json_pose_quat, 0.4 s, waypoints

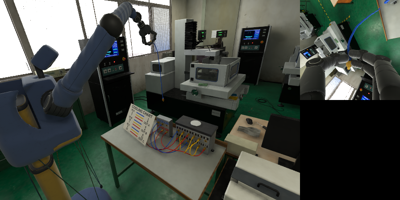R 938 -160 1740, 65 13 -75, -71 43 -55, 1, tips 0 -14 159, 15 5 159, -15 14 161. Base. Camera -9 -1223 1787, 58 71 -40, 75 -66 -7
{"arm": {"position": [0.938, -0.160, 1.740], "rotation": [0.330, -0.516, 0.779, -0.136], "gripper": 0.001, "thumb": [0.000, -0.014, 0.159], "index": [0.015, 0.005, 0.159], "middle": [-0.015, 0.014, 0.161]}, "base": [0.000, 0.000, 0.000]}

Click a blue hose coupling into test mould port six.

{"arm": {"rotation": [0.328, -0.515, 0.780, -0.136], "gripper": 0.000, "thumb": [0.000, 0.000, 0.150], "index": [0.015, -0.003, 0.153], "middle": [-0.015, -0.001, 0.153]}}
